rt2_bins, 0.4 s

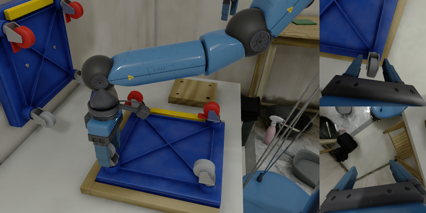R 530 -340 226, 0 0 -100, 0 100 0, 94. L 454 580 101, 0 0 -100, -37 93 0, 58. Base. Camera 86 912 580, 45 -68 -57, -83 -56 2

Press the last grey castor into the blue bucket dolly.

0 128 128 128 128 128 128 0 128 128 178 128 128 128 96 128 128 128
